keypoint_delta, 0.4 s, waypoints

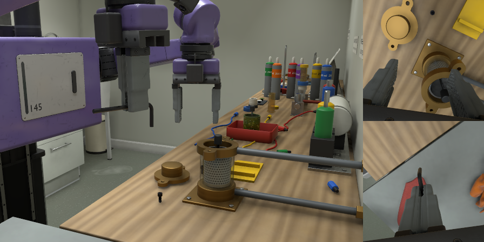R -63 83 486, 2 100 1, 69 -1 -73, 4. L 34 164 765, 1 100 -1, 99 -1 -15, 70. Base. Camera 323, 0 22 98, 100 0 0

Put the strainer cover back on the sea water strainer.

R500500500503500497497500504 L453558567497502502497500502 B500500500
